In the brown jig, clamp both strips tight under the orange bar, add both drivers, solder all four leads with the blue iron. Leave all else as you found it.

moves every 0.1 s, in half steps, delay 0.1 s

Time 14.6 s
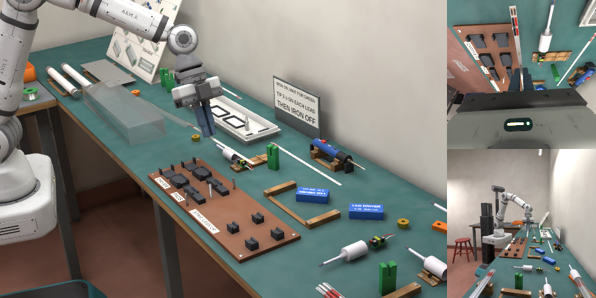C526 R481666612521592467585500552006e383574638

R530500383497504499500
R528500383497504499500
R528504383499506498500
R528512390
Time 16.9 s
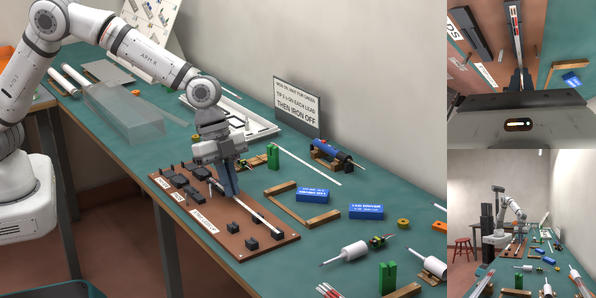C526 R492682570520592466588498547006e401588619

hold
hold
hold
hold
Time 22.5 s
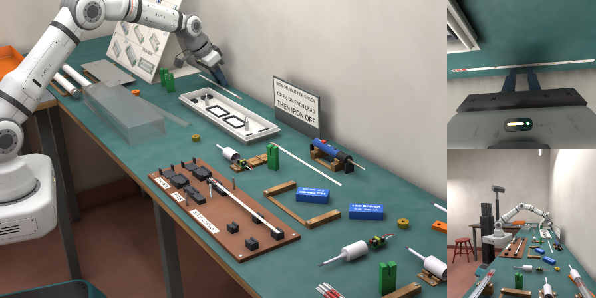C526 R487687763539590521452500588024e399602693

R476504487
R479504489
R480504490
R479504489
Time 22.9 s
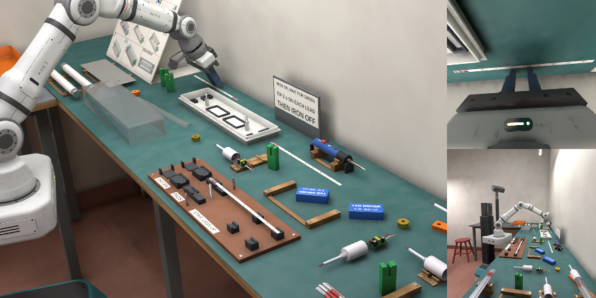C526 R483687761539589521452500588024e397599691

R484504491
R490504495
hold
hold
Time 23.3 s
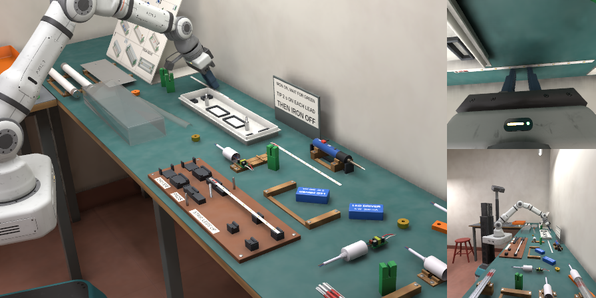C526 R480687759539589521452500588024e395596690

hold
R500478500499496503500
R500456500497488503500
R499452498492472503500
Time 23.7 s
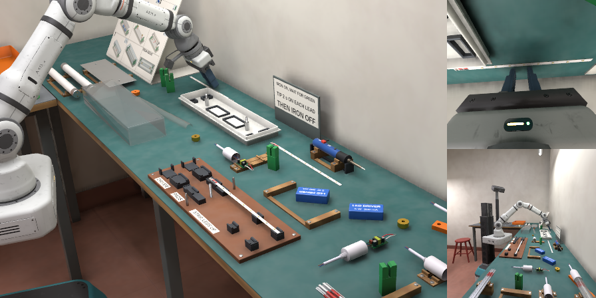C526 R480685760538590522451500587024e395596689

R499466496488454507500
R498474494488438507500
R495474493489430506500
R493476492491428505500
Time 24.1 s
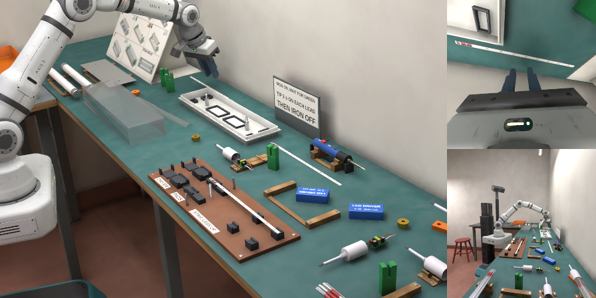C526 R479678758526593526423504563024e396595687

R495480493494426506500
R495488493498426505500
R495492493501426502500
R495496493504428501500
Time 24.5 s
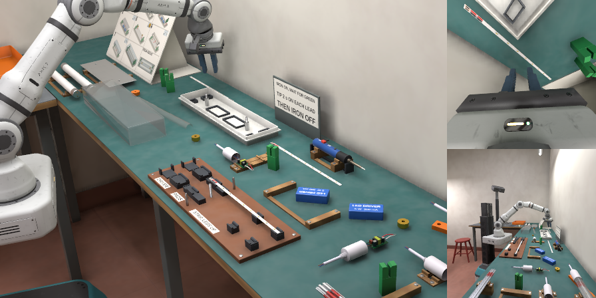C526 R478674757507595531401503514024e400598685

R497502492507430502500
R498504494509438501500
R496504495510450498497
R497500497508464499497
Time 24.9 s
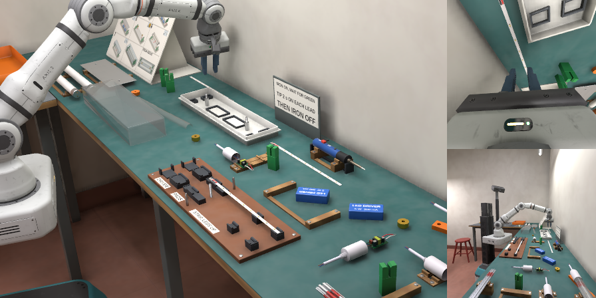C526 R478674756491593536406503467024e406603684

R499500496504478501497
R499502498502490499497
R500500500502496499497
R498498501500500500497
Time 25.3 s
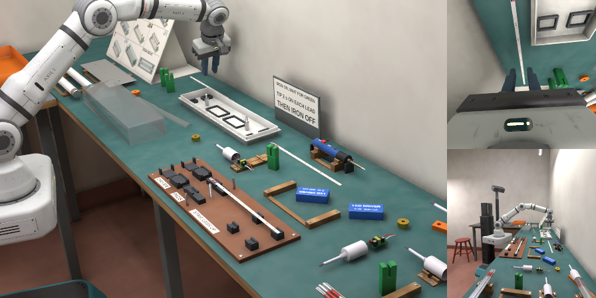C526 R477674755486592537411505454021e408605684

hold
hold
hold
hold
R504520501499498503500
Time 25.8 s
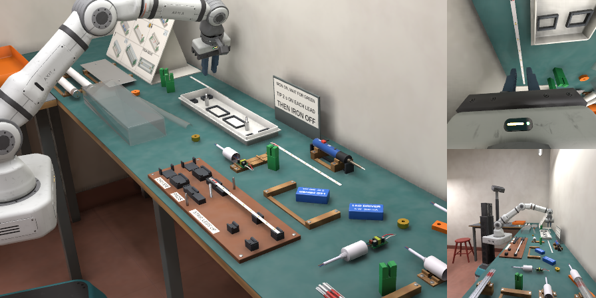C526 R477674755486592537411505454021e408605684

R508542499498496505500
R506556500
R502552499
R498540501500500500500
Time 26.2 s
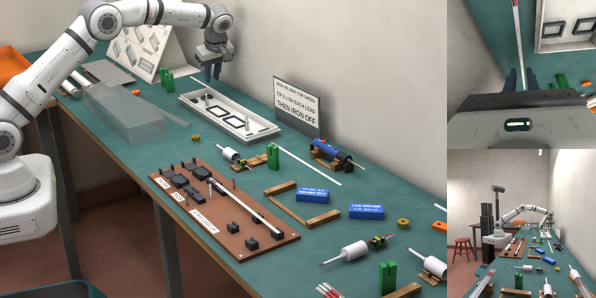C526 R478682755483592535412502453021e411609685

R500528500
R500512500
R500504500
R500504500500500500479
